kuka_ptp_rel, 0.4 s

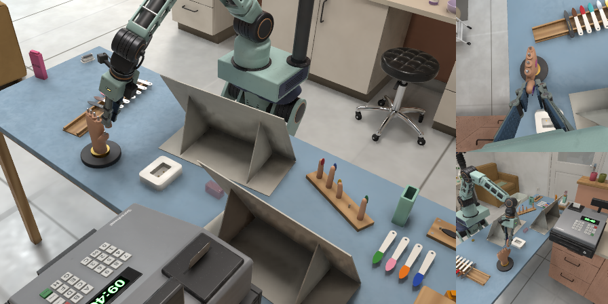R joints 6 36 12 82 148 -63 97, 618 -90 186, 8 -36 -93, -98 -20 -1, 18. Torso joints 330. Base. Camera 1279 861 998, -61 -46 -65, -62 78 2

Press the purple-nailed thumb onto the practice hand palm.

PTP_REL {A1 0.30, A2 1.25, A3 0.02, A4 -1.82, A5 0.35, A6 -0.84, A7 -0.54}
GRIP(9.1)
